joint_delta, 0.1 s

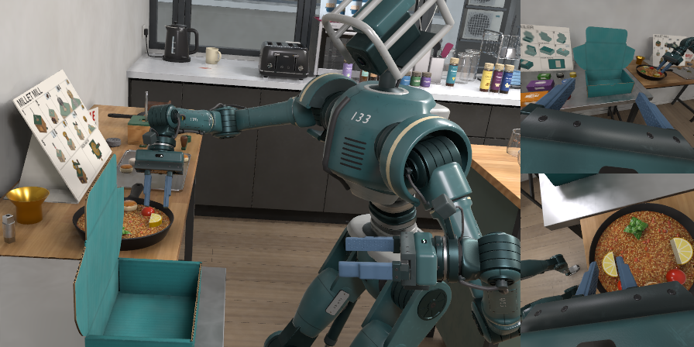R joints 64 42 -58 95 -94 76 -28, 525 -125 78, 16 52 -84, 96 -30 0, 33. L joints -16 37 66 117 110 -80 132, 343 448 222, 83 -53 -17, -56 -82 -15, 110. Torso joints 404. Base. Camera 764 1106 621, -35 -87 -34, -94 34 8

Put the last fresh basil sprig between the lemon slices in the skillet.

R506563523546513515547519 B500500500
